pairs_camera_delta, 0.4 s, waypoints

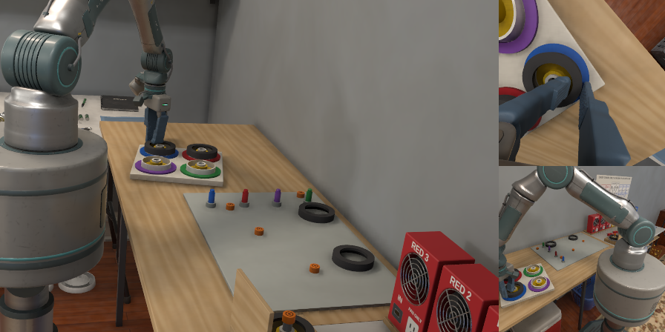R -301 -84 2002, -11 94 34, -63 -33 70, 21. Base. Camera 676, 11 -94 -33

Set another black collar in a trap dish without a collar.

position x=+19 y=-40 z=-30 rotation rx=+0.2 ry=+0.0 rz=-0.1 grip=+9
